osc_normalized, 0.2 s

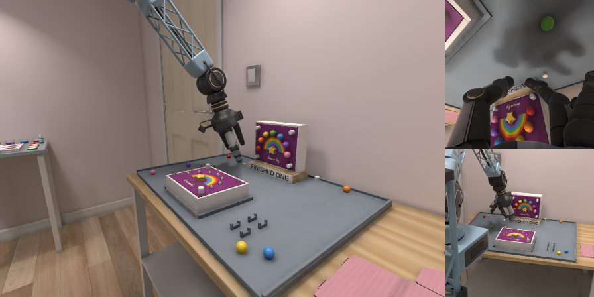R 876 130 85, 32 -12 -94, 42 91 3, 22, tips 0 -24 176, 30 124 157, 0 21 178, -30 122 159. Camera 521 -548 280, 39 90 -22, 92 -40 -1

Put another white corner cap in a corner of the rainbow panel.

[0.170, 0.172, -0.050, -0.011, 0.007, 0.017, 0.72, 0.000, 0.000, 0.000, 0.000, 0.000, 0.000, 0.000, 0.000, 0.000, 0.000, 0.000, 0.000]
